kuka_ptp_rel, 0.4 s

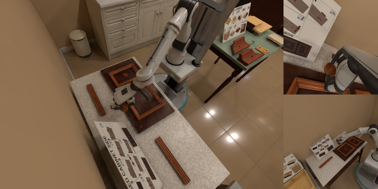R joints -16 24 101 -54 36 63, 715 121 72, 2 1 -100, 93 -37 2, 32, tips 22 30 159, 22 103 160, 9 64 89, -14 60 80, -31 60 72. Torso joints 455. Base. Camera 907 449 873, -38 -35 -86, -76 64 7

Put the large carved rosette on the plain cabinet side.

PTP_REL {A1 -7.28, A2 -11.48, A3 16.68, A4 -9.79, A5 8.61, A6 20.34}
GRIP(17.2)
